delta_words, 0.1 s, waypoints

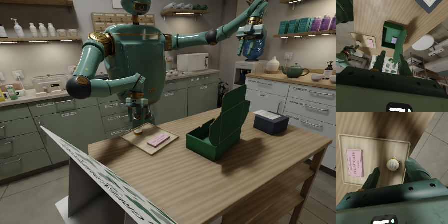R -191 359 769, -11 96 -26, -92 0 39, 70. L 363 46 798, -33 89 -32, 69 0 -72, 35. Camera 444, -2 38 92, 100 5 0

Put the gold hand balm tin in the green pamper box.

R right 1 down 6 cw 3 L right 0 tipaway 0
